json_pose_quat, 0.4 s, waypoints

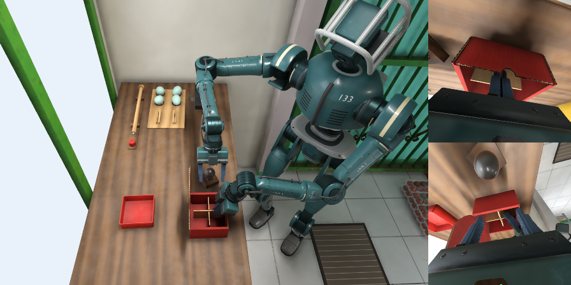R 513 -167 948, 29 30 -91, -72 69 -1, 70. L 571 -86 873, 31 -30 -90, 69 73 -1, 2. Base. Camera 1012 258 1878, -51 -43 -74, -69 72 5
{"right": {"position": [0.513, -0.167, 0.948], "rotation": [0.197, -0.385, 0.898, 0.080], "gripper": 0.070}, "left": {"position": [0.571, -0.086, 0.873], "rotation": [0.203, 0.359, 0.907, -0.083], "gripper": 0.002}, "base": [0.000, 0.000, 0.000]}

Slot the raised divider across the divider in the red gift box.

{"right": {"position": [0.492, -0.209, 0.946], "rotation": [0.165, -0.392, 0.903, 0.064], "gripper": 0.058}, "left": {"position": [0.572, -0.084, 0.873], "rotation": [0.199, 0.406, 0.887, -0.094], "gripper": 0.000}}
